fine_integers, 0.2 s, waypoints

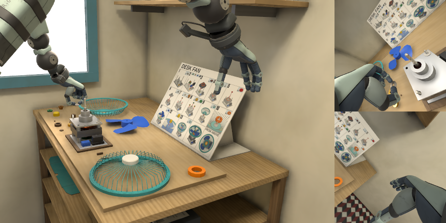R 620 -261 312, 0 0 -100, 100 0 0, 81, tips 13 -10 103, 18 89 104, 3 90 105, -11 90 102. L 431 368 125, 0 0 -100, -96 -28 0, 6, tips 14 -26 90, 15 -50 92, 5 -38 54, -8 -35 49. Base. Camera 122 -782 469, 50 81 -30, 86 -52 4
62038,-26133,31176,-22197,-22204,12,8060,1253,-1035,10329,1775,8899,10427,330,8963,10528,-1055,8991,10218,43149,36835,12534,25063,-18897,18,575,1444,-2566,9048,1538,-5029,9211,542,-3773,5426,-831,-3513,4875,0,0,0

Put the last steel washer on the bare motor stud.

62054,-26138,31175,-22200,-22213,-7,8060,1251,-1033,10330,1776,8897,10428,329,8961,10529,-1056,8988,10219,40948,33496,10787,22466,-21964,15,0,1531,-2903,8885,1594,-4699,8979,545,-3775,5418,-829,-3516,4866,-22,-2,7
